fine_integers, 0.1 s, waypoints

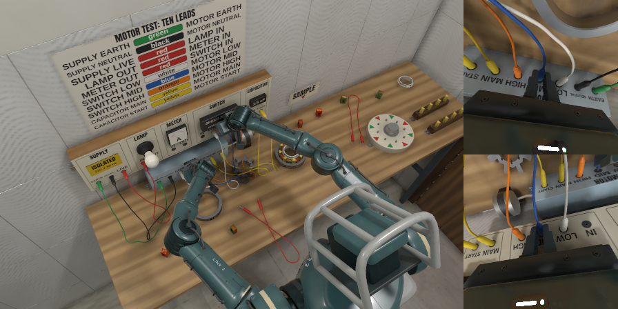R 710 -13 195, 50 0 -86, 0 100 0, 11. L 683 152 60, 58 0 -82, -1 100 0, 12. Base. Camera -55 379 1288, 49 -27 -83, -48 -87 -1
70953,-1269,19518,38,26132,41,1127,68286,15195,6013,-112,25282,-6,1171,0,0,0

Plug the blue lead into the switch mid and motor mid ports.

70908,-1158,19039,-6,26579,-100,0,69147,15115,5716,-92,25379,51,0,8,-3,-3
